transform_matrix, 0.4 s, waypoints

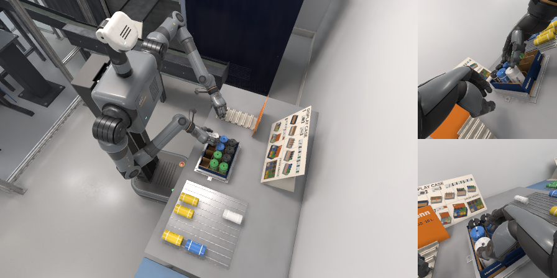R 414 78 131, 59 47 -66, 67 -74 6, 51, tips 16 13 124, 27 81 125, 6 80 124, -13 41 59. L 413 228 128, 30 -30 -91, -65 63 -42, 20, tips 17 -29 123, 25 -65 124, 6 -65 124, -13 -40 66. Base. Camera 535 -560 1275, -11 47 -88, 97 26 2
right matrix: 0.460 0.666 0.587 0.414 0.473 -0.744 0.472 0.078 0.751 0.061 -0.657 0.131; gripper: 0.051; thumb: 0.016 0.013 0.124; index: 0.027 0.081 0.125; middle: 0.006 0.080 0.124; ring: -0.013 0.041 0.059
left matrix: -0.698 -0.649 0.303 0.413 -0.716 0.632 -0.296 0.228 0.001 -0.424 -0.906 0.128; gripper: 0.020; thumb: 0.017 -0.029 0.123; index: 0.025 -0.065 0.124; middle: 0.006 -0.065 0.124; ring: -0.013 -0.040 0.066
base: 0.000 0.000 0.000

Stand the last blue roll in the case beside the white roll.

right matrix: 0.114 0.806 0.581 0.417 0.743 -0.457 0.489 0.005 0.660 0.376 -0.651 0.173; index: 0.026 0.080 0.125; ring: -0.013 0.041 0.066
left matrix: -0.698 -0.649 0.303 0.414 -0.716 0.633 -0.295 0.228 0.000 -0.423 -0.906 0.129; ring: -0.013 -0.041 0.066
